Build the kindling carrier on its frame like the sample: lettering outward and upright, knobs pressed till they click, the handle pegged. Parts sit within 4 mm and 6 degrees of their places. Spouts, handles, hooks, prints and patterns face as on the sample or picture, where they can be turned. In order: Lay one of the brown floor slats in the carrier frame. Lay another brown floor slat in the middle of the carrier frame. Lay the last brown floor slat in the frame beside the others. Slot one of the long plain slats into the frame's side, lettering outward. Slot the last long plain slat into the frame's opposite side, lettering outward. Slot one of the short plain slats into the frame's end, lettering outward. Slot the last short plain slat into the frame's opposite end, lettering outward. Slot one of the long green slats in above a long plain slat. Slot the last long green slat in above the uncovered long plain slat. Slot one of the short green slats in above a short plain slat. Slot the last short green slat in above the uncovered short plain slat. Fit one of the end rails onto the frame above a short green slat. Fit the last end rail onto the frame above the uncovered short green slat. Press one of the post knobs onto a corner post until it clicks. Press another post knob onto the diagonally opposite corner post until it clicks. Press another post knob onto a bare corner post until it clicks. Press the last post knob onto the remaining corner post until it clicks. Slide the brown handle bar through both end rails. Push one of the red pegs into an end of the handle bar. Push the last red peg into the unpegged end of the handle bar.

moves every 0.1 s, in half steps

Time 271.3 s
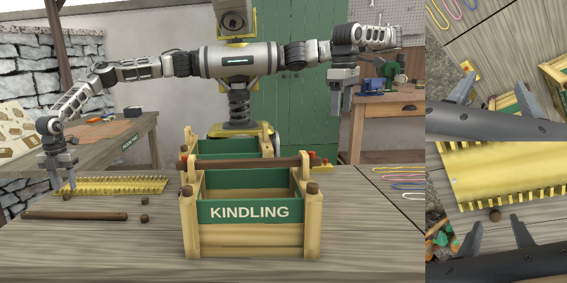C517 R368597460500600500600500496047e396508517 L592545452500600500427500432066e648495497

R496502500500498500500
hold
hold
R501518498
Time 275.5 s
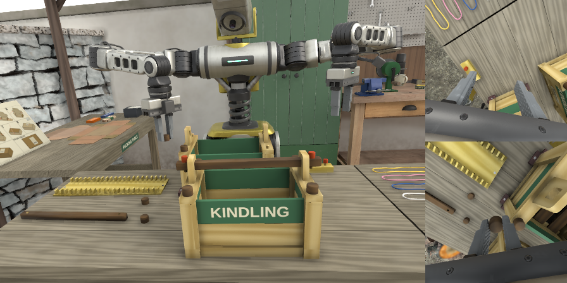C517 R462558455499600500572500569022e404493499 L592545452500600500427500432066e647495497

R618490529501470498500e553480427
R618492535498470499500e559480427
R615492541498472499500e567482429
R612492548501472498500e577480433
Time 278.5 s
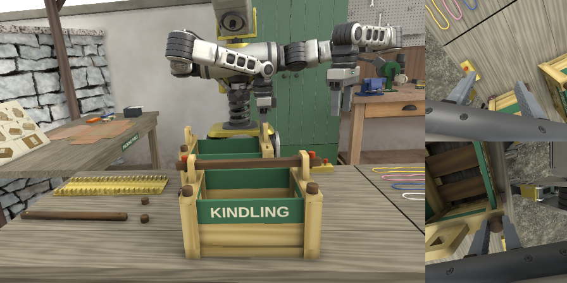C517 R541567489500600500510500600022e477491462 L592545452500600500427500432066e647496497

R500516500
R500516500
R500516500
R500518500
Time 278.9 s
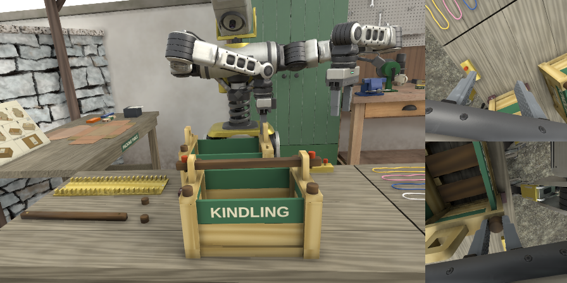C517 R541568489501600500510500600023e477492462 L592545452500600500427500432066e647495497

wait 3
R500508500
R500502500
R500500500
hold
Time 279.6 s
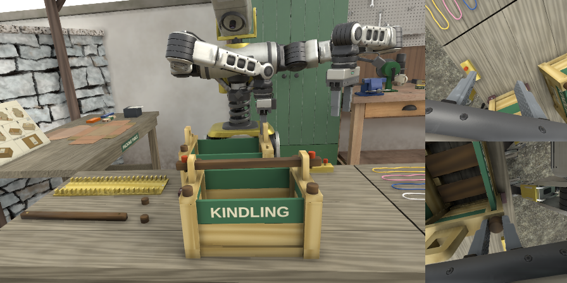C517 R541568489501600500510500600022e477492462 L592546452500600500427500432066e648496497

hold
hold
R500500500500500500519
hold
hold
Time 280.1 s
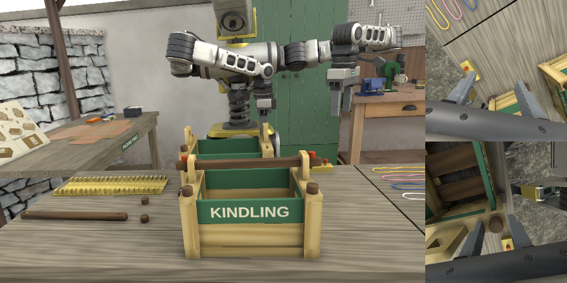C517 R541568489501600500510500600041e477492462 L592545452500600500427500432066e647496497

hold
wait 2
R500478500
R500452500
R500428500
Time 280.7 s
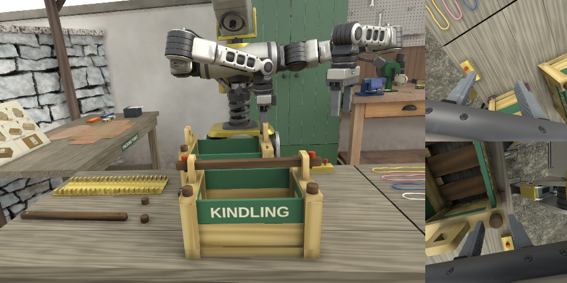C517 R541563489501600500510500600041e476489463 L592545452500600500427500432066e647496497

R497416497
R482426486
R462448473500498500506
R435480453
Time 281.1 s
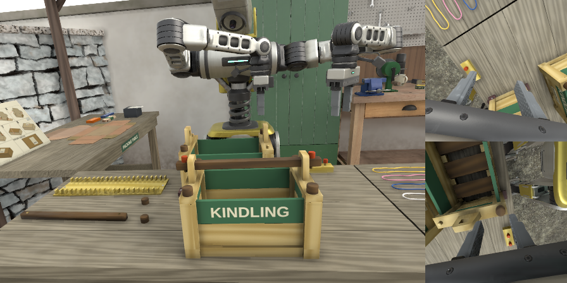C517 R537548486501600500509500600047e469483464 L592545452500600500427500432066e648496497

R414504437
R402518430499498502500
R400520429
R401520427
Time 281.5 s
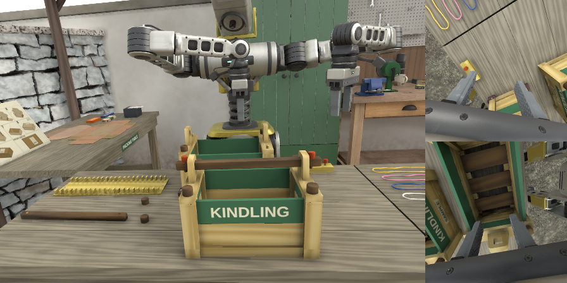C517 R517550472501600500508500600047e445486466 L592545452500600500427500432066e648496497

R401520427500498500500
R401520427e417516541
R401520427499498502500
R401520427499496502500
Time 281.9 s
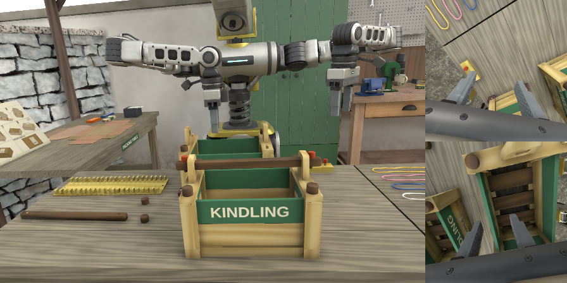C517 R495554456501600500507500600047e426491475 L592545452500600500427500432066e648495497

R401522427
R401520427
R401520427500498500500
R402520428
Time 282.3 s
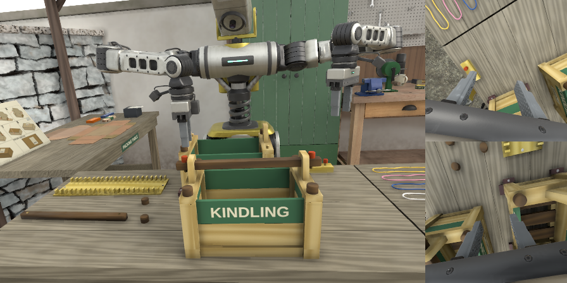C517 R474559440501600500505500600047e416496483 L592545452500600500427500432066e648495497

R402520428499498502500
R402520428499498502500
R404524429
R419544441497498501500e506514492
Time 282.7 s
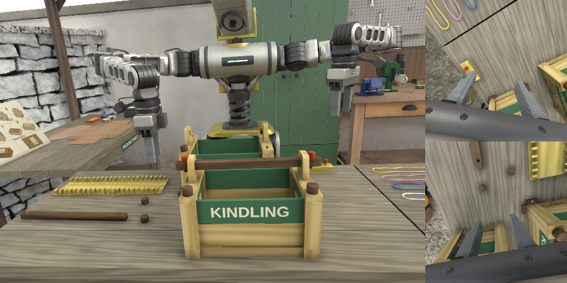C517 R453564425500600501504499600047e414500485 L592545452500600500427500432066e648495497

R441566455e509524489
R468592473e513540486 Le502504501
R489610489500498500500
R499604497
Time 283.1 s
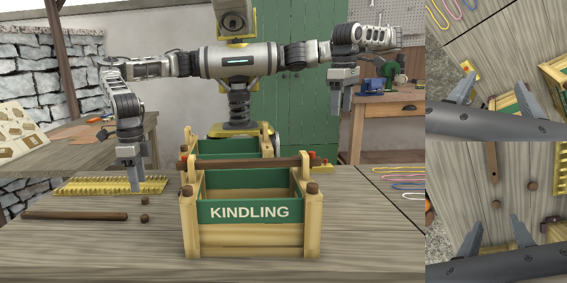C517 R444582418500600500503500600047e416507482 L592545452500600500427500432066e648496497

R502586501
R500560500
R502540501
R503520499
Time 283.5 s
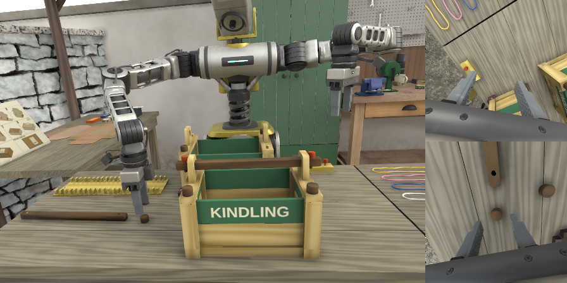C517 R444597419500600500503500600047e419514480 L592545452500600500427500432066e648496497

hold
R500500500
hold
R500502500
R500518500
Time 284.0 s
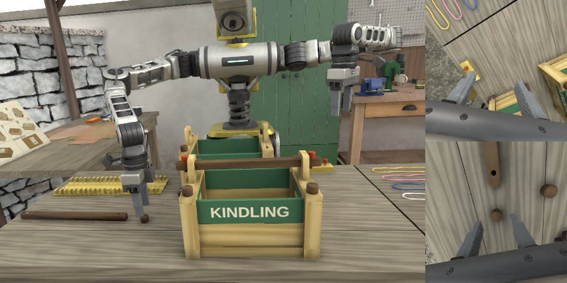C517 R444598418500600500503500600047e419515480 L592545452500600500427500432066e648496497

R501536503
R501540503
R500532500
R500520500
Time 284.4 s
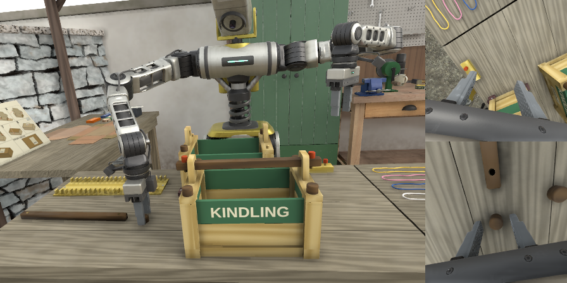C517 R444605419500600500503500600047e421519479 L592545452500600500427500432066e647496497

R500508500
R500502500
R500500500500500500460
R500500500500500500460
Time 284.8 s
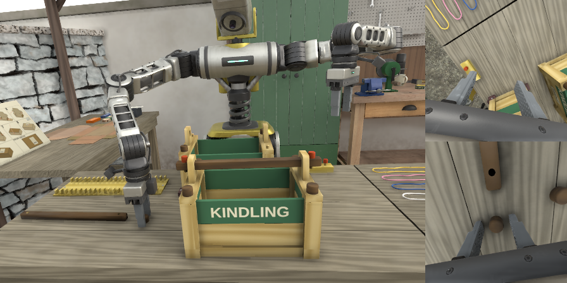C517 R444606419500600500503500600030e421519479 L592545452500600500427500432066e648496497

R500500500500500500470
hold
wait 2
R500480500
R502454501
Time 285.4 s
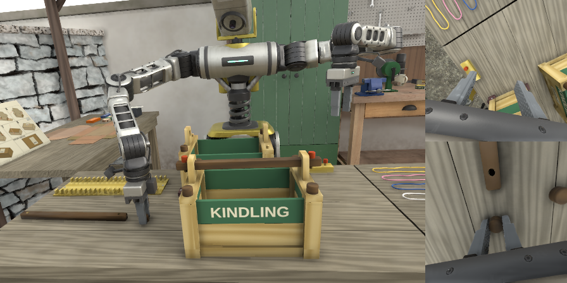C517 R444605419500600500503500600022e421518479 L592545452500600500427500432066e648496497

R504422502
R507400503
R515386504e483440508
R525384507
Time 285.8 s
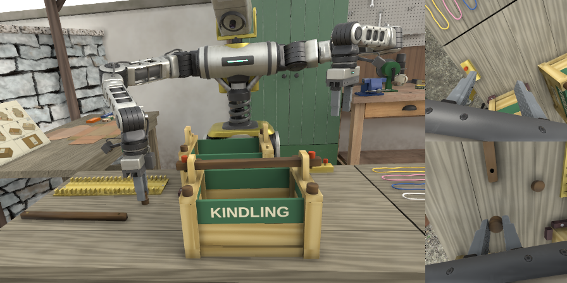C517 R446585419500600500503500600022e416508482 L592545452500600500427500432066e648496497

R538388512
R555398519500502500500
R574414525
R593434531
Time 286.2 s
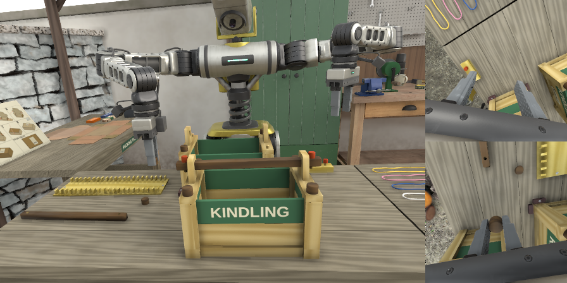C517 R457563423500600499504501600022e416498482 L592546452500600500427500432066e648495497

R608460533502502501500
R613482535e542480468
R615496536501504498500
R616500539
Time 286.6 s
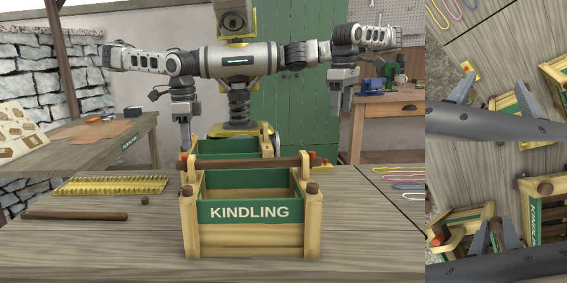C517 R481557431499600500505500600022e425494475 L592546452500600500427500432066e648496497

R616502539501502498500
R617504537500502500500
R617502537
R617502537501502498500
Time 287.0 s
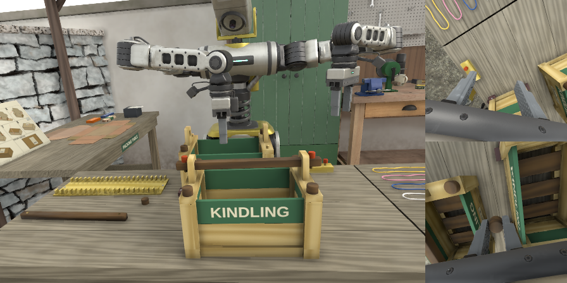C517 R507557439499600500507500600022e441494467 L592545452500600500427500432066e647496497

R612504537501504498500
R609508536e592498478
R596512530
R577516524
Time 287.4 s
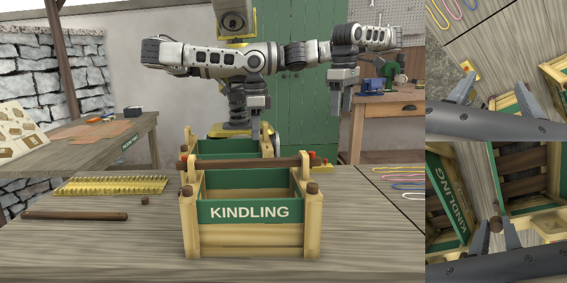C517 R530559447500600500509500600022e460494462 L592546452500600500427500432066e647496497

R549520517
R527520509500502500500
R510514502
hold
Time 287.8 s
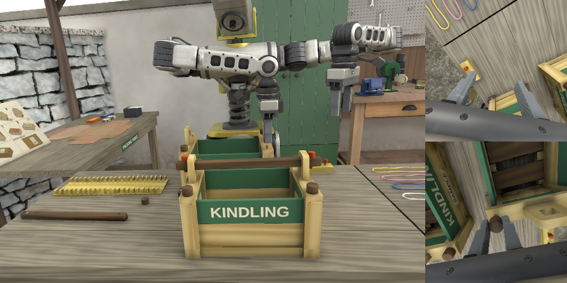C517 R537563449500600500510500600022e467496461 L592545452500600500427500432066e647496497

hold
hold
R500508500
R500516500
R500518500
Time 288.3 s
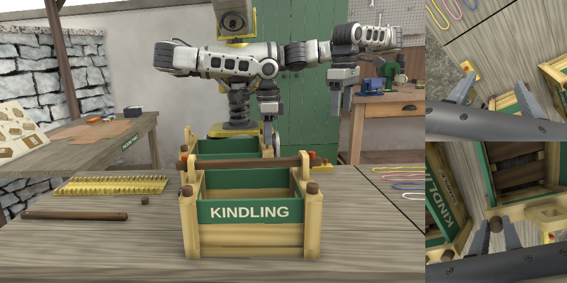C517 R537565449500600500510500600022e467497461 L592545452500600500427500432066e648496497

R498514499
R498508499
hold
R500502500
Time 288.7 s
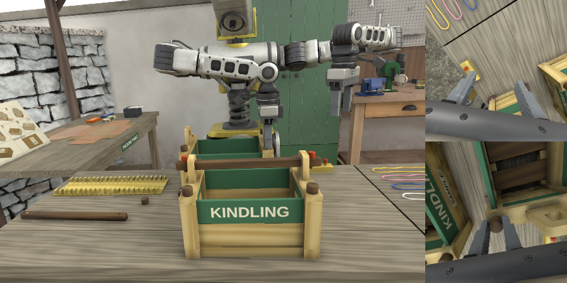C517 R537567449500600500510500600022e467498461 L592545452500600500427500432066e648496497

hold
R500502500
R500508500
R500514500
R500514500
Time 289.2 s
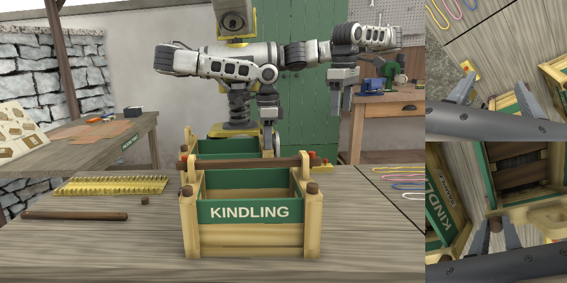C517 R537568449500600500510500600022e467499461 L592545452500600500427500432066e648496497

R500516500
R500518500
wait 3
R500510500
R500504500
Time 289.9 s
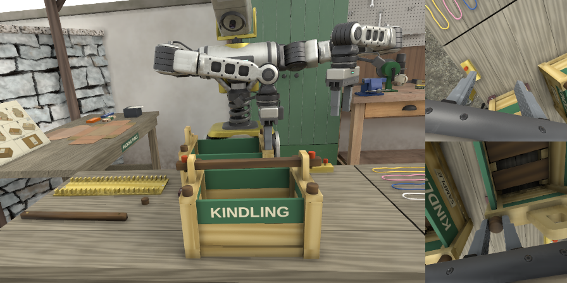C517 R537568449500600500510500600022e467499461 L592546452500600500427500432066e648496497

R500502500
hold
hold
R500502500500500500519
hold
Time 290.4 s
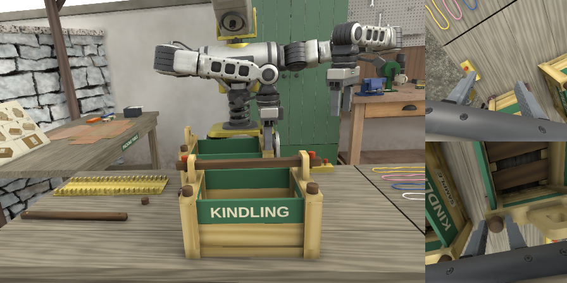C517 R537568449500600500509500600041e467499461 L592545452500600500427500432066e648496497

hold
hold
R500492500
R500480500
R500474500
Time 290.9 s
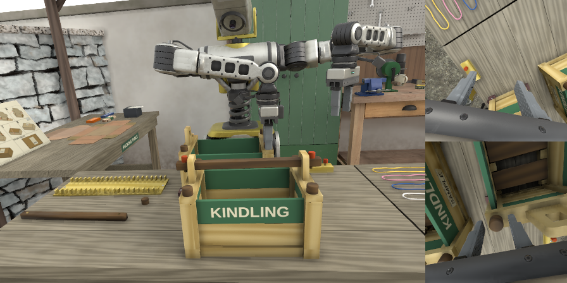C517 R537566449500600500510500600041e467498461 L592545452500600500427500432066e648496497

R500476500
R500484500
R500492500
hold
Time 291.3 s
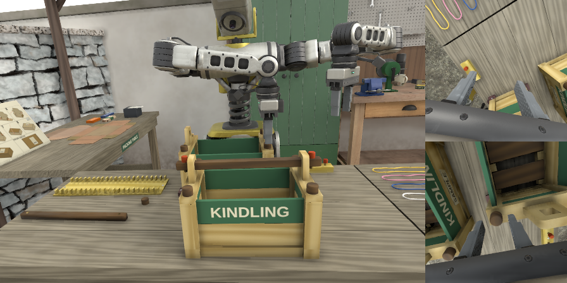C517 R537562449500600500509500600041e467496461 L592545452500600500427500432066e647496497

hold
R500502500500500500460
hold
hold
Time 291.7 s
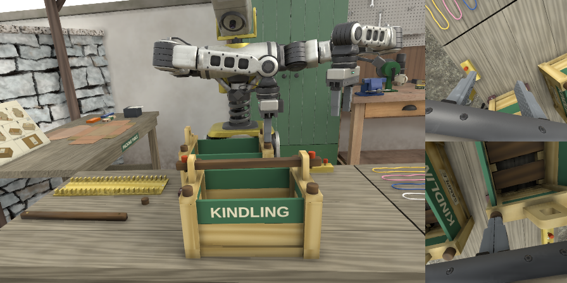C517 R537563449500600500510500600000e467496461 L592545452500600500427500432066e647496497

hold
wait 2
R500508500
R500516500
R500518500
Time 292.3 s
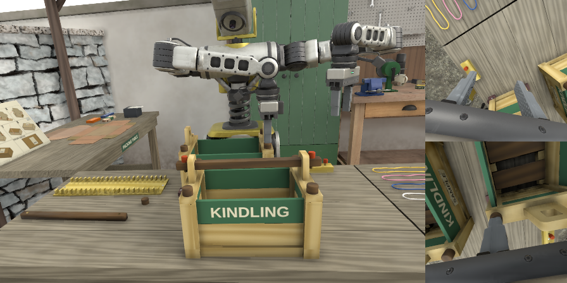C517 R537564449500600500510500600000e467497461 L592545452500600500427500432066e647496497

R500520500
R500524500
R500530500
hold
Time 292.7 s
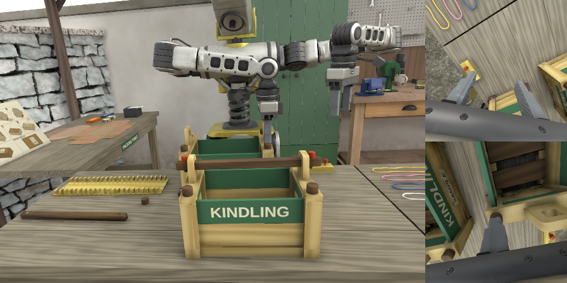C517 R537564449500600499510501600000e467497461 L592545452500600500427500432066e647496497

hold
R500522500
R500516500
R500510500
R500506500
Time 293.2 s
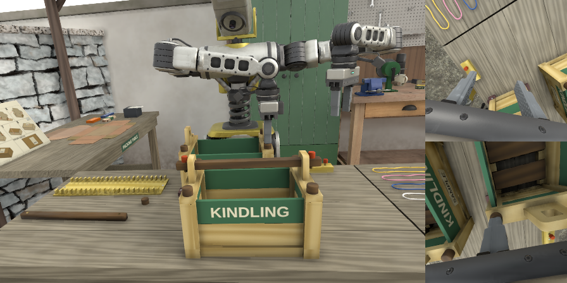C517 R537564449500600500510500600000e467497461 L592546452500600500427500432066e648496497

R500504500
hold
hold
R498480499
R492456499500504500500
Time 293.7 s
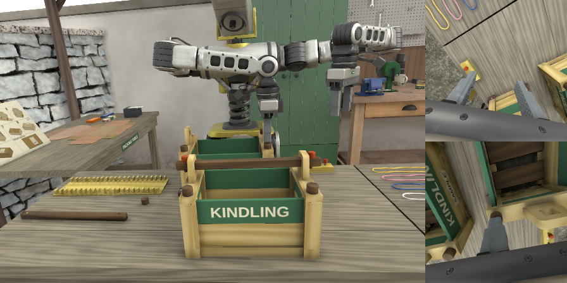C517 R537561449500600500510500600000e467496461 L592545451500600500427500432066e648496497

R465438496504516500500
R434440496511528500540
R401464492514542502540
R382492491518552503540
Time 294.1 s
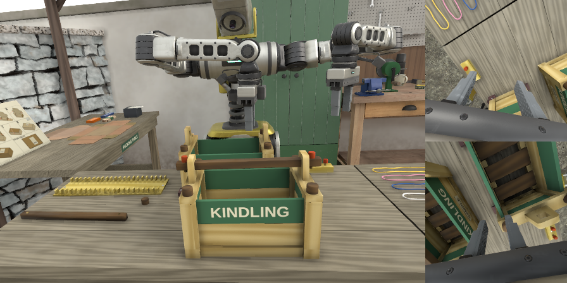C517 R520551448500600508534493594040e454491463 L592545452500600500427500432066e648496497

R374516490519554506517e401506527
R374530490518554508500
R376534490518554510500
R376536490519552512500
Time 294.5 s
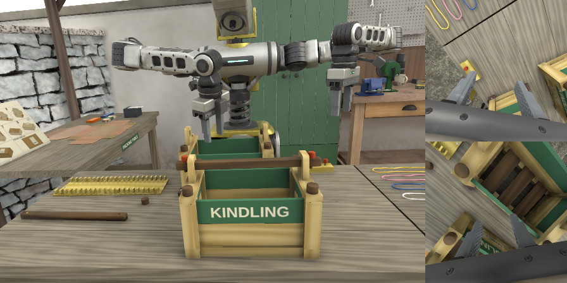C517 R493557445501598521569484571048e434494470 L592545452500600500427500432066e648496497

R377534489519552512500
R377536489520552515500
R376536490519550517500
R378538491518550519500
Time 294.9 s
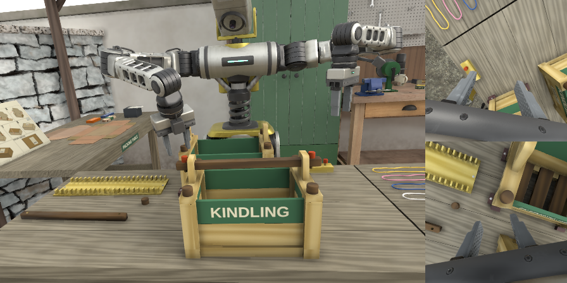C517 R466565443501594535592485537048e421499477 L592545452500600500427500432066e648496497

R382548491517548520500e477518518
R389560490517544520500e491524507
R404578490514536519500e503532499
R423592493511530515500
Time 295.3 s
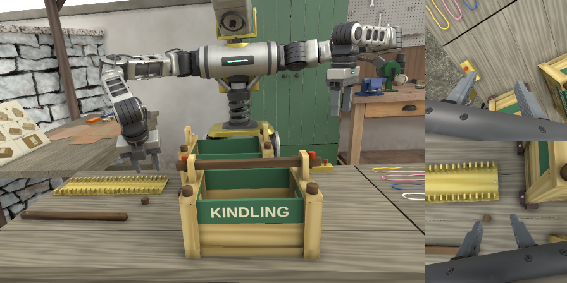C517 R444579441501589546600496505048e419504480 L592545452500600500427500432066e648496497

R450594496506520511500
R473586497504510506500
R490566498
R496544498499500502500
